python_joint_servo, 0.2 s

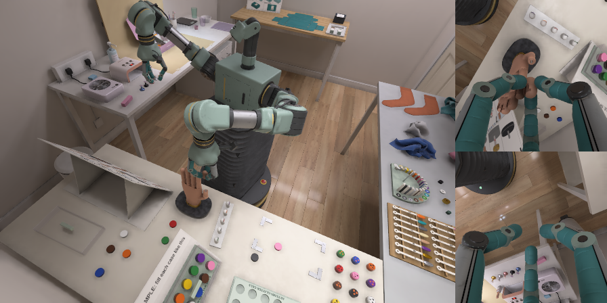R joints 149 45 -114 104 -91 125 -127, 374 -251 322, 0 1 -100, 74 -67 -1, 28, tips 0 -22 147, 19 11 147, -19 11 146. L joints 119 30 -103 66 -114 128 74, 571 235 248, 0 0 -100, 12 99 0, 13, tips 0 14 146, 13 -8 146, -12 -7 146. Torso joints 215. Base. Camera 891 552 844, -55 -40 -73, -63 77 6
right.servo_j([2.592, 0.794, -1.989, 1.822, -1.592, 2.182, -2.225])
right.gripper.move(0.028)
right.move_thumb(0.000, -0.022, 0.147)
right.move_index(0.019, 0.011, 0.147)
right.move_middle(-0.019, 0.011, 0.146)
left.servo_j([2.082, 0.519, -1.790, 1.160, -1.983, 2.234, 1.286])
left.gripper.move(0.013)
left.move_thumb(0.000, 0.014, 0.146)
left.move_index(0.013, -0.008, 0.146)
left.move_middle(-0.012, -0.007, 0.146)
torso.move(0.215)
base.move(0.000, 0.000, 0.000)

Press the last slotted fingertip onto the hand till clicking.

left.servo_j([2.039, 0.552, -1.761, 1.215, -1.984, 2.182, 1.322])
left.gripper.move(0.000)
left.move_thumb(0.000, -0.002, 0.138)
left.move_index(-0.007, 0.004, 0.133)
left.move_middle(0.008, 0.004, 0.133)
